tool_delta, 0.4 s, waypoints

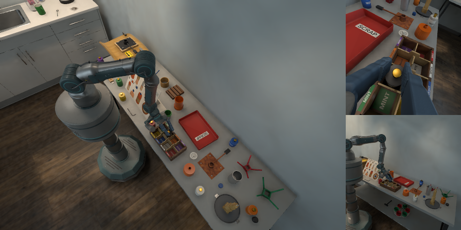R -11 1175 566, 52 69 -50, -69 0 -72, 29. Base. Camera 2090, 2 85 53, 100 -2 0

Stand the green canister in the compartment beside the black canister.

R518501480500500500504 B500500500
